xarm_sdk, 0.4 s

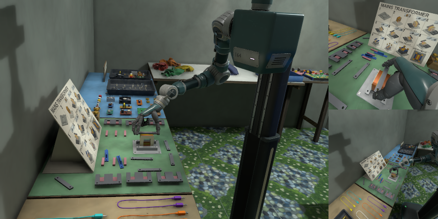R 367 -255 80, 16 42 -89, 96 -27 5, 88, tips 15 -2 125, 23 98 127, 6 104 125, -10 40 61, -21 40 55. Base. Camera 897 803 644, -47 -81 -35, -88 48 7
arm.set_servo_cartesian([366.8, -254.9, 79.5, 177.0, -26.4, 75.8])
arm.set_gripper_position(778)
arm.move_thumb(15.4, -1.7, 124.8)
arm.move_index(23.3, 97.8, 126.7)
arm.move_middle(5.9, 104.4, 125.0)
arm.move_ring(-10.0, 40.0, 61.5)
arm.move_little(-20.9, 39.9, 55.5)
base.move(0.0, 0.0, 0.0)

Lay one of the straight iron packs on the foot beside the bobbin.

arm.set_servo_cartesian([365.1, -258.9, 84.2, 177.0, -26.4, 75.8])
arm.set_gripper_position(648)
arm.move_thumb(15.2, 7.6, 125.7)
arm.move_index(23.3, 98.0, 127.1)
arm.move_middle(6.0, 94.3, 125.9)
arm.move_ring(-10.0, 40.9, 57.8)
arm.move_little(-20.9, 39.6, 52.9)
base.move(-0.1, -0.1, 0.0)
